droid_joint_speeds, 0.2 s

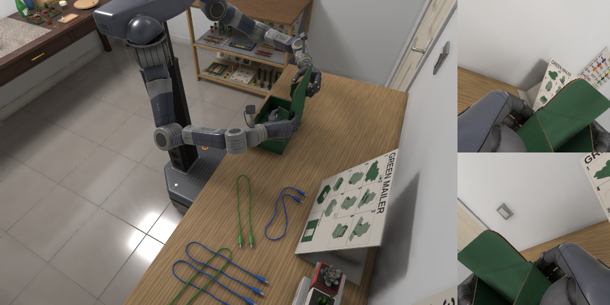R joints 45 38 -44 80 97 -63 16, 568 -116 187, -10 97 -21, 99 11 2, 46, tips 14 9 124, 21 70 125, 4 70 125, -12 70 122, -27 74 109. L joints 51 53 -76 83 117 -37 16, 569 48 187, -11 -97 -21, -99 12 -1, 49, tips 14 -7 124, 21 -70 126, 4 -71 125, -12 -70 122, -28 -78 110. Torso joints 634. Base. Camera 756 -826 848, -34 54 -77, 88 48 -5

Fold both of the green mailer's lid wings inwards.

[0.01, -0.07, -0.04, 0.13, -0.15, 0.15, 0.14, 0.54, 0.000, 0.000, 0.000, 0.000, 0.025, 0.000, 0.000, -0.015, 0.000, 0.000, -0.021, 0.000, 0.004, -0.017, 0.000, -0.01, -0.03, -0.05, 0.08, -0.11, 0.20, 0.09, 0.54, 0.000, 0.000, 0.000, 0.000, 0.019, 0.000, 0.000, 0.012, 0.005, 0.000, 0.019, 0.000, -0.003, 0.010, 0.000, 0.000, 0.000, 0.000, 0.00]
